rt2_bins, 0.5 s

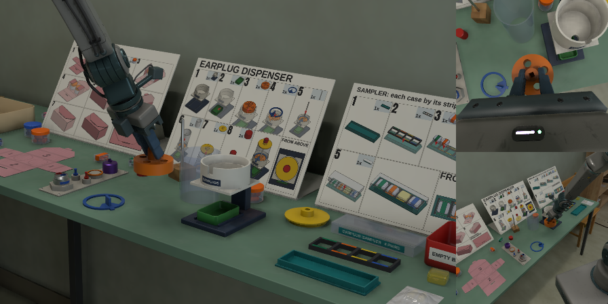R 551 63 154, 48 15 -87, 31 -95 0, 23. Camera -6 -1369 623, 44 85 -29, 89 -45 3

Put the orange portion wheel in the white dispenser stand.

0 165 104 162 128 128 108 225
